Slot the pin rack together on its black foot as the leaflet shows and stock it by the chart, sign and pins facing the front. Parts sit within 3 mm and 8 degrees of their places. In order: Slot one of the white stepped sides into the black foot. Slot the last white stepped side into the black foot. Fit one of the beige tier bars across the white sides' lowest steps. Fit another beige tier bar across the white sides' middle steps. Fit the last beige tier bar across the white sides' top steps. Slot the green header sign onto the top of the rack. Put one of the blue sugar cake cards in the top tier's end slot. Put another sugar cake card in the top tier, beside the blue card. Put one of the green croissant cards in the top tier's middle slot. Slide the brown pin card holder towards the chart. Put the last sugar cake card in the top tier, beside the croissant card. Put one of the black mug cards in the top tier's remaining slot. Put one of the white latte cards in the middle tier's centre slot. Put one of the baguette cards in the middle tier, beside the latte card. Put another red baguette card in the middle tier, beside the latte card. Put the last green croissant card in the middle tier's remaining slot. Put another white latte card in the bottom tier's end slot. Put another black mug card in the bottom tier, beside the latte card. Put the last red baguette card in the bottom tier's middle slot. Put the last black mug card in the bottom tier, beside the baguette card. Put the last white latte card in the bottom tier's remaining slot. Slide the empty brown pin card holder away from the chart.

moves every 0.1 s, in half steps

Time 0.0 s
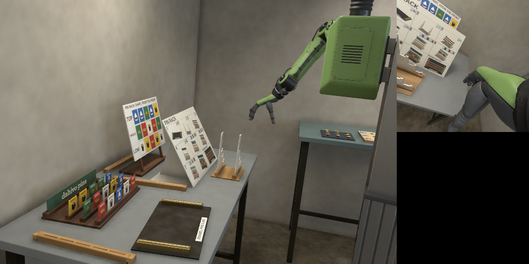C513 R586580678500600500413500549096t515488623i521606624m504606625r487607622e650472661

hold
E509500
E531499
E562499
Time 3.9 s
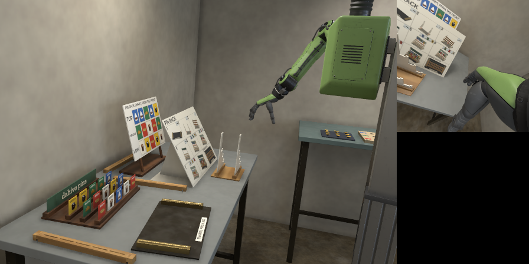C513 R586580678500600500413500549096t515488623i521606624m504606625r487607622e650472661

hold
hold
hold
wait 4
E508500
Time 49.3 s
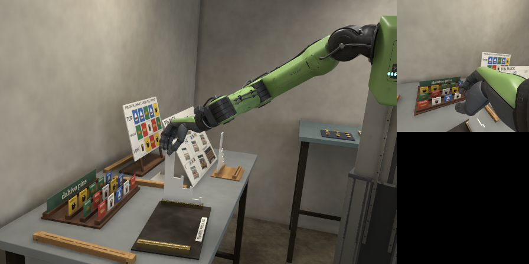C513 R480578519453588487439478576024t515527625i521566626m504566625r488567622e558535568

R470498490510466503500
R472496490512466502500
R474496489512464502500
R476498489512464502500
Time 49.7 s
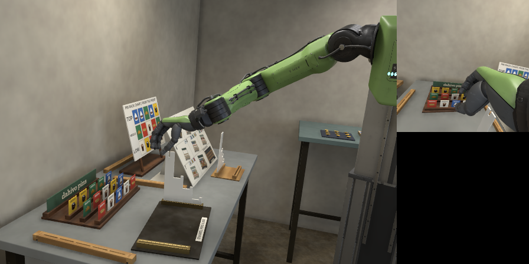C513 R474577517455588484422470554024t515527625i521566626m504566625r488567622e556529571

R480496487512466502500
R482496486512466502500
R484496486512466502500
R486496488515466504500
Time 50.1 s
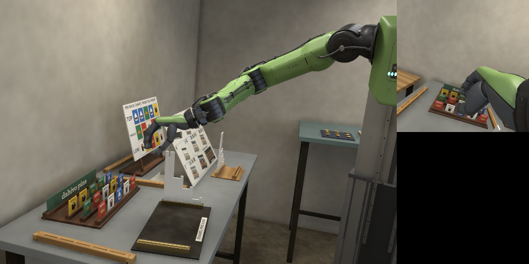C513 R470577513458589481411464529024t515527625i521566626m504566625r488567622e555524574

R488498488515466504500
R488498488515466504500
R490498489515466504500
R492496489515466504500
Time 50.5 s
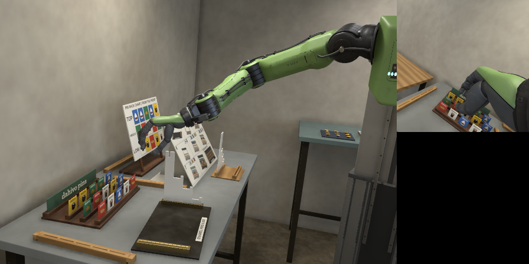C513 R468576511461590481408460501024t515527625i521566626m504566625r488567622e553518575

R496496488512466502500
R499496490512466502500
R501496490515466504500
R501496490515466504500
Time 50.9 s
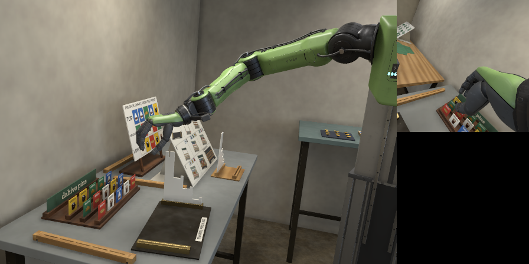C513 R468576509463591481413459474024t515527625i521566626m504566625r488567622e551512576

R503496490512466502500
R503496494512468502500
R503496495508480501500
hold
